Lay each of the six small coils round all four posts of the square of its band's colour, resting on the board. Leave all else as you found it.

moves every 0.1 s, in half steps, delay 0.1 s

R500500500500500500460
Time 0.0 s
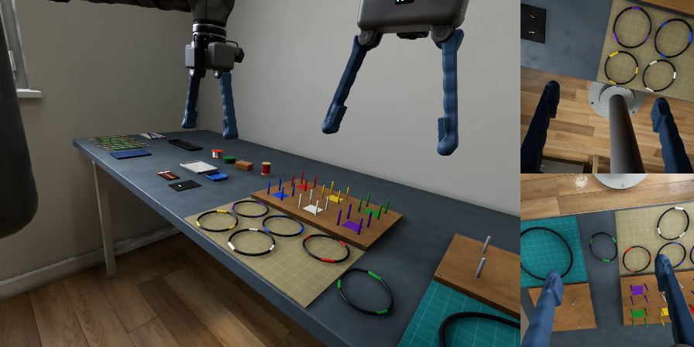C518 R537513328500600500425500566124e576463256 L472525386500600500575500434124e390453401

R499508504500506500460 L487500508500494500500
R499520509500514500460 L465500522500484500500
R497538518500526500500 L436500538500470500500
R497552525500536500500 L411500552500460500500
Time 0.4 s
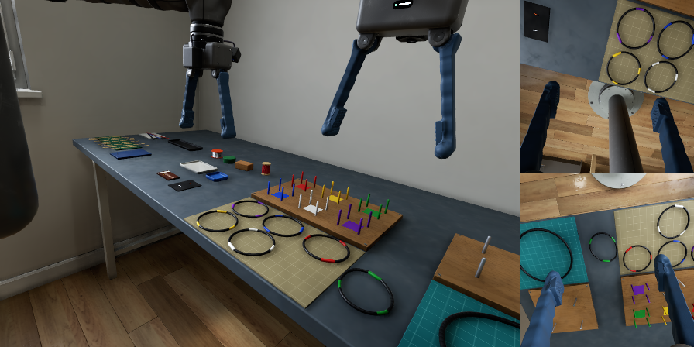C518 R537515329500600500427500569117e576464256 L470525388500600500578500438124e389454401

R496564529500544500460 L393500561500452500500
R497568532500548500460 L384500567500448500500
R496572534500550500460 L381500568500446500500
R496572534500550500478 L381500568500444500500
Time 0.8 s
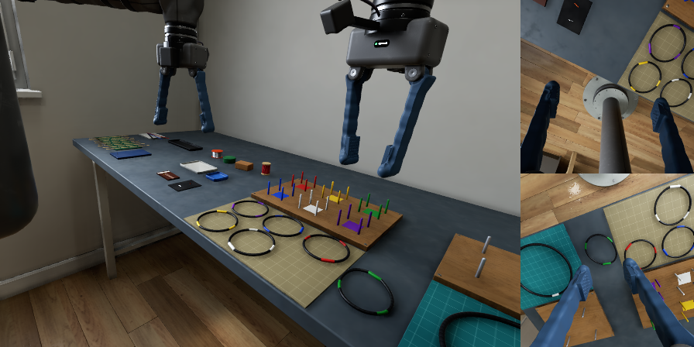C518 R537524333500600500445500583037e576469260 L454525397500600500591500459124e373455402

R496572534501550498500 L383500569500444500500
R496572534501550498500 L381500570499444502500
R497572535501550498500 L383500569499446502500
R497574535502550501500 L385502565499448502500
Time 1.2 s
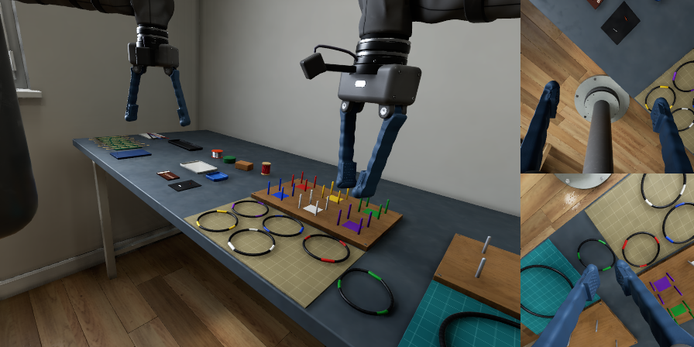C518 R536535338500600499469501595022e575476265 L436525408501600500599499487124e355457398

R496576534502552501500 L398502557502454501500
R495578535503552500500 L415500547502462501500
R496580534501550498500 L441500534502474501500
R497582532501546498500 L466500520
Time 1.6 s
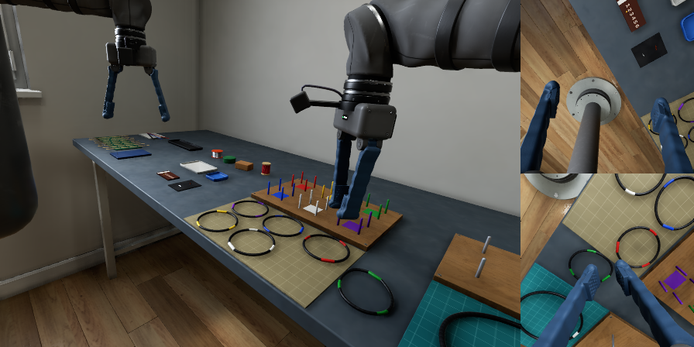C518 R535547344500600500496500600022e574483269 L421525416501600500599499511124e341459393

R498576528500540500500e483558520
R498566523500534500500
R498548516500524500500
hold
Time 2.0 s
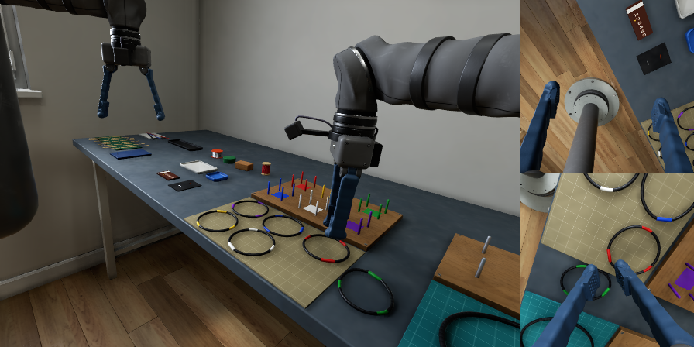C518 R535558348500600499517501599022e571492273 L418525418500600500599500515124e338459392

hold
R499504502503502500500
hold
hold
